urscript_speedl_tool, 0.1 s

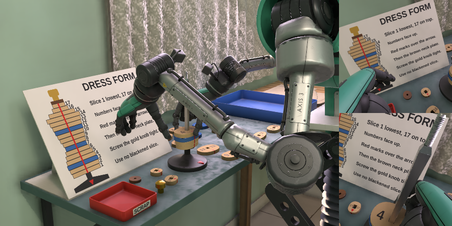R 39 386 1194, -24 92 -31, -79 0 62, 37, tips 16 10 124, 15 77 125, 6 45 62, -10 43 56, -22 41 51. L -60 323 996, 24 92 30, 79 0 -62, 96, tips 15 12 123, 21 -106 124, 4 -106 125, -13 -107 122, -28 -104 102. Camera 496, -1 27 96, 100 2 0

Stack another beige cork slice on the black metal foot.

speedl(in_tool([0.003, 0.001, -0.005, 0.00, 0.00, 0.00]), a=5) # right
rq_move(160) # right
set_thumb([0.000, -0.071, 0.000]) # right
set_index([-0.005, 0.070, 0.005]) # right
set_middle([0.000, 0.000, 0.000]) # right
set_ring([0.000, 0.000, 0.000]) # right
set_little([0.000, 0.000, 0.000]) # right
speedl(in_tool([0.000, 0.000, 0.000, 0.00, 0.00, 0.00]), a=5) # left
rq_move(0) # left
set_thumb([0.000, 0.000, 0.000]) # left
set_index([0.000, 0.000, 0.000]) # left
set_middle([0.000, 0.000, 0.000]) # left
set_ring([0.000, 0.000, 0.000]) # left
set_little([0.000, 0.000, 0.000]) # left
